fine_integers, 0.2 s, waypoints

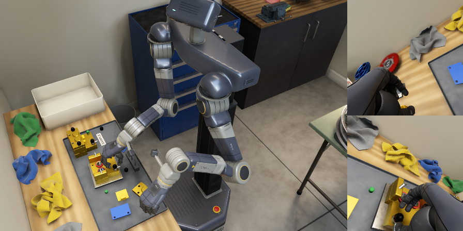R 460 24 91, 0 0 -100, 95 -31 0, 28, tips 15 25 124, 24 68 125, 7 69 125, -9 40 65, -21 38 58. L 425 353 196, 0 0 -100, -98 -17 0, 12, tips 15 -28 124, 15 -66 126, 6 -43 74, -10 -40 66, -22 -39 60. Base. Camera 638 915 1272, -34 -62 -71, -88 48 0
46003,2427,9100,25455,18389,18,2829,1463,2499,12426,2393,6796,12535,656,6861,12491,-949,4008,6517,-2075,3819,5823,42457,35333,19555,-24051,20165,19,1151,1522,-2794,12446,1531,-6563,12578,642,-4326,7433,-993,-4024,6649,-2155,-3922,5987,0,0,0

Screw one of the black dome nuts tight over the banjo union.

46027,2457,9135,20513,23787,5,2838,1481,2508,12428,2397,6802,12533,659,6869,12490,-953,4009,6500,-2089,3892,5946,42452,35361,19554,-24045,20156,29,1134,1519,-2712,12406,1524,-6538,12576,638,-4323,7440,-995,-4030,6661,-2114,-3955,5950,1,5,0
